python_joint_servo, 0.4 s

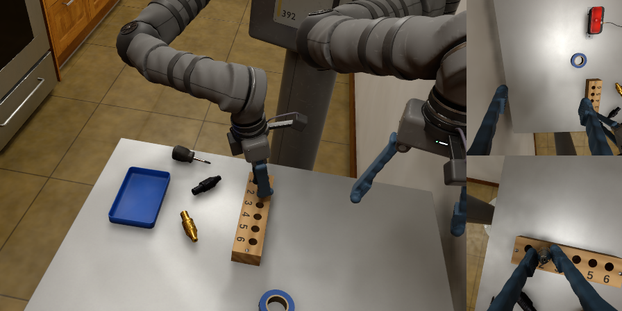R joints 70 11 -72 91 -137 116 -92, 459 76 66, -16 20 -97, 77 64 0, 22. L joints 92 -23 63 77 24 161 62, 589 340 281, 0 0 -100, 11 -99 0, 124. Camera 1099 304 759, -67 -31 -68, -48 88 7
right.servo_j([1.218, 0.187, -1.258, 1.593, -2.391, 2.029, -1.599])
right.gripper.move(0.022)
left.servo_j([1.601, -0.410, 1.103, 1.352, 0.413, 2.801, 1.087])
left.gripper.move(0.124)

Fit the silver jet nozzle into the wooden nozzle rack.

right.servo_j([1.293, 0.165, -1.230, 1.550, -2.362, 2.091, -1.635])
right.gripper.move(0.000)
